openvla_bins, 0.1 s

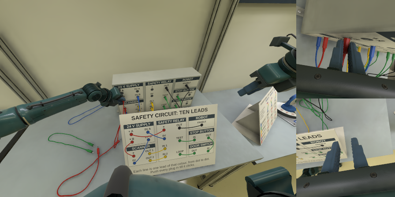R 343 -24 375, -9 43 90, 98 -14 16, 22. L -153 9 633, 37 16 91, 81 -53 -24, 11. Base. Head -12 40. Camera 584, 0 -77 -64

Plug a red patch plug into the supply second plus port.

128 128 128 128 128 128 52 128 128 128 128 128 128 50 128 128 128 128 128
